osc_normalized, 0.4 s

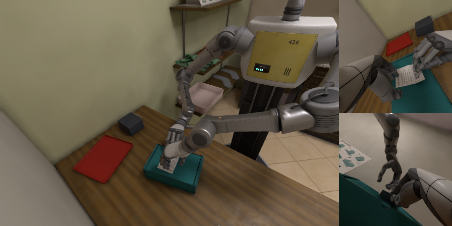R 580 -299 960, 85 16 -50, 49 9 87, 0, tips 17 43 134, 25 53 135, 9 54 135, -12 49 130. L 649 -248 984, -2 0 -100, -44 90 1, 36, tips 14 -24 134, 25 -77 135, 7 -77 135, -11 -78 131. Base. Camera 985 -14 1599, -63 -45 -63, -53 85 -7

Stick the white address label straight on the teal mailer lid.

[-0.001, 0.000, 0.000, 0.000, 0.000, 0.000, 1.00, -0.007, 0.002, 0.000, 0.000, 0.000, 0.000, 0.001, 0.013, 0.007, 0.000, 0.000, 0.000, 0.051, -0.171, -0.192, 0.005, -0.007, 0.005, 0.30, 0.000, 0.000, 0.000, 0.000, 0.000, 0.000, 0.000, 0.000, 0.000, 0.000, 0.000, 0.000, 0.000, 0.000, 0.000]
